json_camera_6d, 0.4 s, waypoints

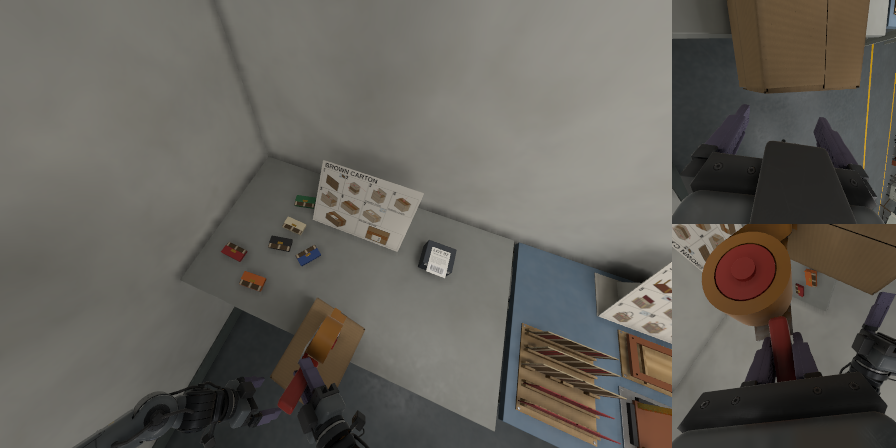R -76 339 566, -50 -46 74, -39 88 28, 26. L -197 493 694, 54 40 74, 64 37 -67, 94. Base. Head 0 63. Camera 1033, 0 -45 -89
{"right": {"position": [-0.076, 0.339, 0.566], "rotation": [0.775, 0.144, 0.615, -0.388, 0.877, 0.283], "gripper": 0.026}, "left": {"position": [-0.197, 0.493, 0.694], "rotation": [0.543, -0.838, 0.056, 0.643, 0.372, -0.669], "gripper": 0.094}, "base": [0.000, 0.000, 0.000], "head": [-0.001, 1.101]}

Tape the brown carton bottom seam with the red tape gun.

{"right": {"position": [-0.076, 0.341, 0.568], "rotation": [0.762, 0.169, 0.625, -0.399, 0.883, 0.247], "gripper": 0.010}, "left": {"position": [-0.139, 0.533, 0.707], "rotation": [0.492, -0.858, 0.148, 0.763, 0.343, -0.548], "gripper": 0.094}, "base": [0.000, 0.000, 0.000], "head": [-0.001, 1.101]}
